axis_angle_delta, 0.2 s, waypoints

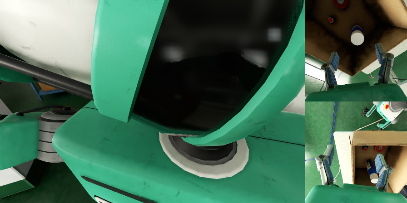R 445 -216 294, 0 0 -100, -40 91 0, 95. L 590 40 292, 0 0 -100, 0 100 0, 87. Base. Camera 162 -23 555, -79 -26 -56, -29 96 -3

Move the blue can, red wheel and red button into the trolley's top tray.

right position: 0.1 -0.1 -0.1; rotation: -0.15 0.98 -0.12 0.1
left position: 0.0 -0.1 -0.1
base: -0.2 5.2 -4.5
